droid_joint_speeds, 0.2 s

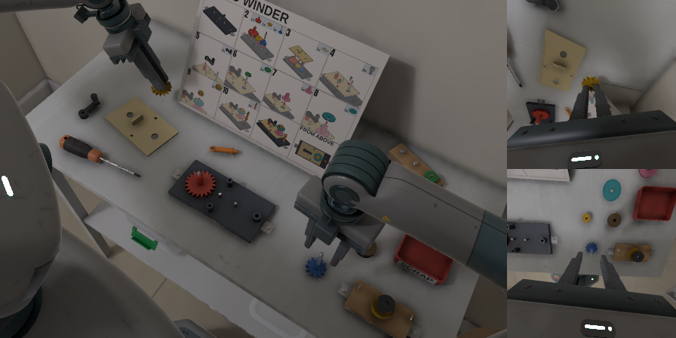R joints 75 41 -82 137 -99 97 -80, 412 -161 102, 0 0 -100, -9 -100 0, 44. L joints 74 67 -83 107 -89 66 -29, 579 353 76, 15 -31 -94, 92 40 1, 15. Torso joints 675. Base. Camera 79 -204 850, 46 27 -85, 54 -84 3

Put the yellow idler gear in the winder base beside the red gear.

[0.00, 0.00, 0.00, -0.01, 0.00, 0.00, -0.01, 0.66, 0.08, -0.05, 0.04, 0.57, 0.13, 0.28, -0.46, 1.00, 0.000, 0.000, 0.000, 0.00]
